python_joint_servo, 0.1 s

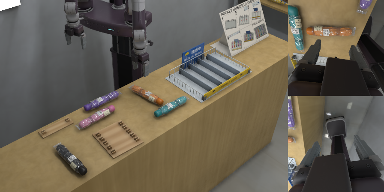R joints -28 14 20 115 0 31 28, 348 -38 1209, 0 0 -100, 0 -100 0, 94. L joints 33 12 41 107 -3 20 -53, 313 359 1134, -2 1 -100, -39 -92 0, 80. Torso joints 956. Base. Camera 1730 1142 2277, -68 -37 -63, -47 88 -1
right.servo_j([-0.481, 0.239, 0.348, 2.013, -0.003, 0.543, 0.484])
right.gripper.move(0.094)
left.servo_j([0.577, 0.216, 0.714, 1.870, -0.061, 0.352, -0.917])
left.gripper.move(0.080)
torso.move(0.956)
base.move(0.000, 0.000, 0.000)

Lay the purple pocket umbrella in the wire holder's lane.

right.servo_j([-0.480, 0.239, 0.348, 2.013, -0.001, 0.542, 0.481])
left.servo_j([0.371, 0.253, 0.700, 1.826, -0.024, 0.368, -0.752])
